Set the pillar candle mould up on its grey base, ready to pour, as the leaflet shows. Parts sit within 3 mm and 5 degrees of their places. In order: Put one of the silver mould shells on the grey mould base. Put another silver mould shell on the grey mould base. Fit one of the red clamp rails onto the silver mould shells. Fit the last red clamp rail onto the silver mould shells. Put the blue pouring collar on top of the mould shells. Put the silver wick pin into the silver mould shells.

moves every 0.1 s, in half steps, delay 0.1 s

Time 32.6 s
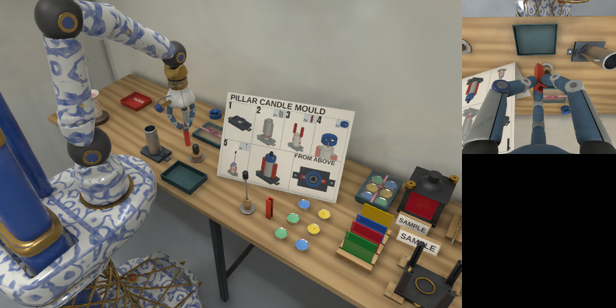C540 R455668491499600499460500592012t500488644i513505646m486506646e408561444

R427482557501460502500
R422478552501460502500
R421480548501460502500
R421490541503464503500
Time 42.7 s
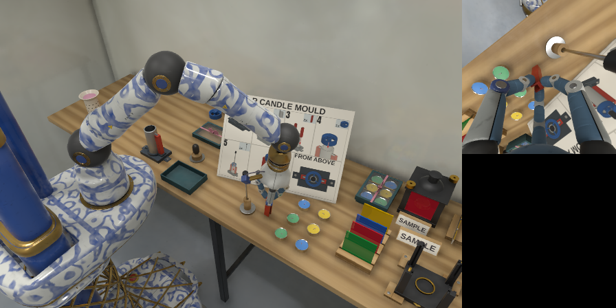C540 R522695431487599511519492598013t500484646i510506644m487508646e463589430

R500456500
R500472500
hold
R500498500
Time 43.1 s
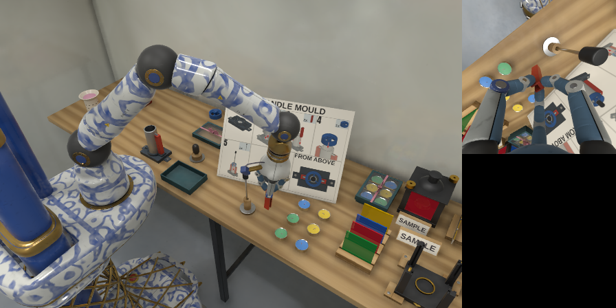C540 R522688431487599511519492598013t500484646i510506644m488508646e460586430

hold
R500496500
R500484500
R499466502
R495444511
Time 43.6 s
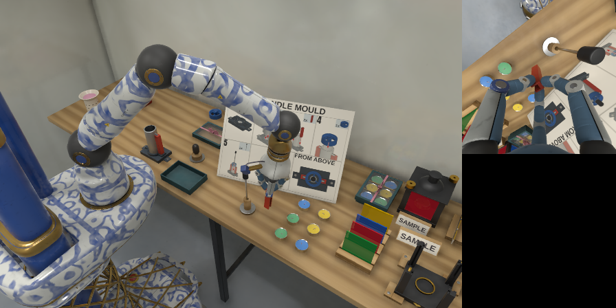C540 R522686431488599511519492598013t500484646i510506644m488508646e459585430

R489430526
R477434558500498500500m508492494
R465448588
R458458605
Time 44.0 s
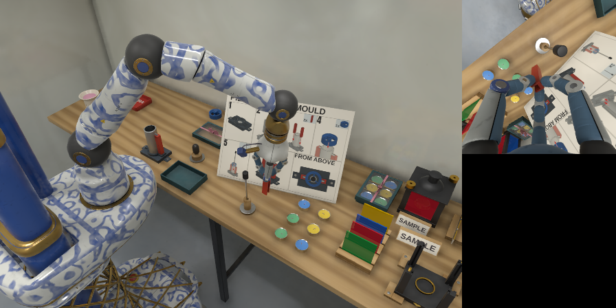C540 R519673440488599510519492598013t500484646i510506644m487508645e451578435

R456460606498500499500i495497498
R452460605m509491495
R448460604t500510496i494496497m510491494
R443462599500500500500t500509496i494497497m509491495
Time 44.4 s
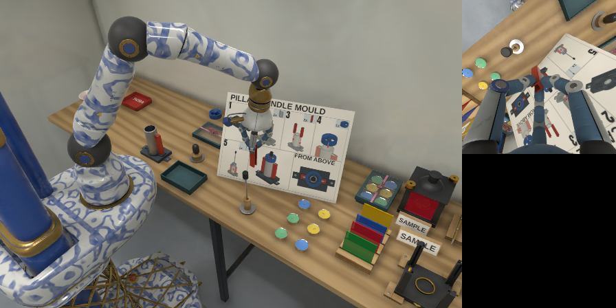C540 R509664462489599509519493598013t500484646i510506645m487508645e441571443

R436466595500498500500t500508496i495497497
R426474592498498499500
R421484591t500509496m510491494
R415492587t500508496m509491495
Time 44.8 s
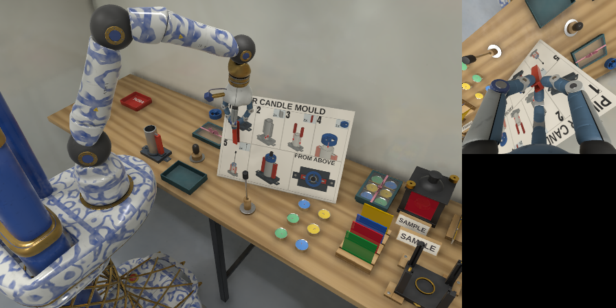C540 R497658480490599508518494598013t500484646i510506645m487508646e433568446

R409498580500500500500t500510495i494496496m510491493
R403500572498500499500t500509495i495497497m510491494
R396498566t500510495i493496497m511490493
R395498562500498500500t500512494i492495496m513489492
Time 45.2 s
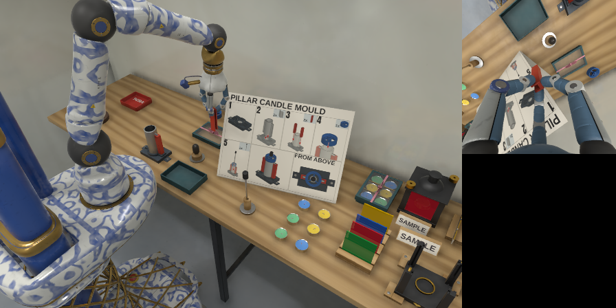C540 R475658499491599507518495598013t500484646i510506644m487508646e420564449

R394498557500498500500i491495495m513489491
R390498556
R387498551498500501500
R387500545
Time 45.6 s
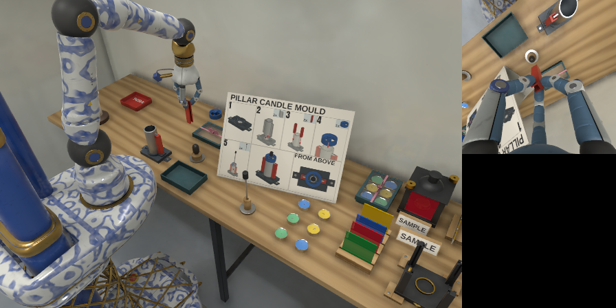C540 R452657511492599506517495598012t500484646i510506644m487508645e411562449

R388500541
R384500534500498500500
R384504526498498499500
R392518519
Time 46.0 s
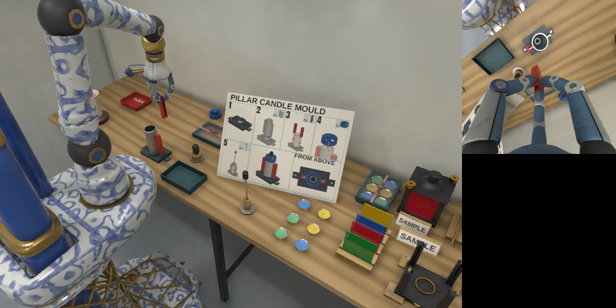C540 R431657519492600505517496599012t500484646i510506644m487508645e406561448

R405532515
R442538508
R477538502
R496524501
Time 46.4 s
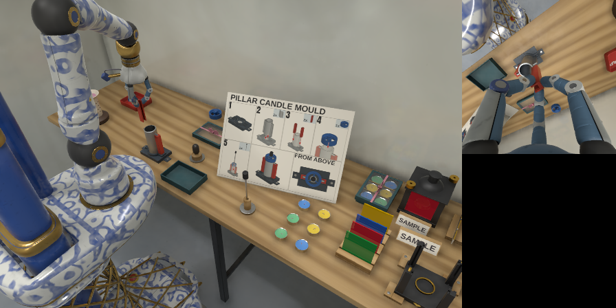C540 R412663522493600504516497599012t500484646i510506644m487508645e404561449

Rt500509496i497498499m508491495
R500500500500500500500
hold
hold
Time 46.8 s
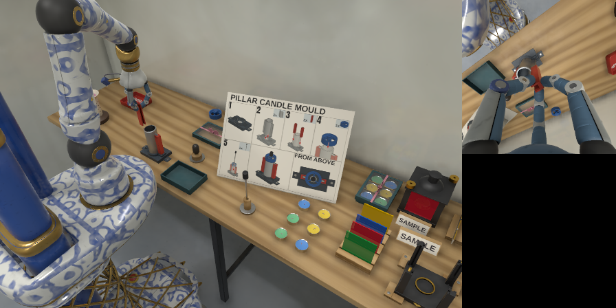C540 R411666522492600504516497599013t500484646i510506645m487508646e405562451

R502506501503500503500
R503514503505500503500
R502524501503500503500
R500530500
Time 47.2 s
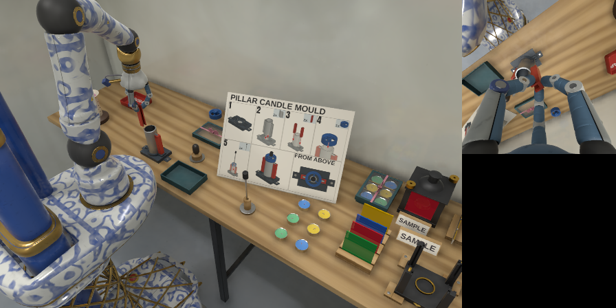C540 R412668522491599506516495599013t500484646i510506645m487508646e406562452

R500534500
R501540498
R501544498
R500546500
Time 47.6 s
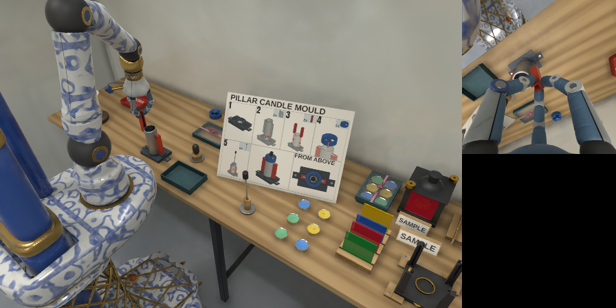C540 R412675522490599506516495599013t500484646i510506645m487508646e409563455

R500546500t500510495i495496497m510489493
R500548500501498498500i496497497m509490493
R502546499t500509496i497497498m509490494
R501542498i496497498e523514529
